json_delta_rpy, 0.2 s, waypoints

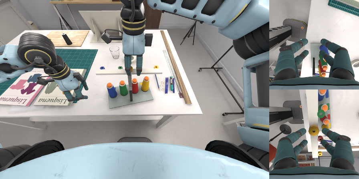R 386 5 308, 0 0 -100, 100 -1 0, 40, tips 18 -28 131, 19 28 131, -19 27 131, -19 -27 131. L 334 249 195, 1 0 -100, 97 22 0, 32, tips 19 24 131, 19 -24 131, -19 -24 131, -19 24 131. Base. Head 0 57. Camera 123 1 558, 54 0 -84, 0 -100 0

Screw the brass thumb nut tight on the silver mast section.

{"right": {"position": {"x": 10.4, "y": 3.5, "z": -0.2}, "rotation": {"roll": -0.3, "pitch": -0.1, "yaw": 35.2}, "grip": 0.35, "thumb": {"thumb_x": 0.0, "thumb_y": 0.2, "thumb_z": 0.0}, "index": {"index_x": 0.0, "index_y": -0.3, "index_z": -0.1}, "middle": {"middle_x": 0.0, "middle_y": 0.1, "middle_z": 0.0}, "ring": {"ring_x": 0.0, "ring_y": 0.0, "ring_z": -0.1}}, "left": {"position": {"x": 0.0, "y": 0.2, "z": 0.0}, "index": {"index_x": 0.0, "index_y": -0.1, "index_z": -0.1}, "middle": {"middle_x": 0.0, "middle_y": 0.7, "middle_z": -0.1}, "ring": {"ring_x": 0.0, "ring_y": 0.1, "ring_z": 0.0}}, "base": {"forward": -0.1, "left": 0.0, "turn_left": 0.0}}
